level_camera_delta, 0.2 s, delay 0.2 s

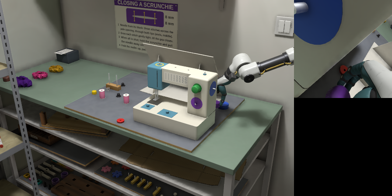R 297 683 1405, 0 100 0, -91 0 42, 37, tips 16 20 124, 24 72 125, 6 71 125, -10 42 56, -22 41 51. Base. Camera 1570, -1 42 91, 100 2 0

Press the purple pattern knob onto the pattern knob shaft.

R500500500500500500485t503528492i498484496m500486495r499501499l500500500 B500500500
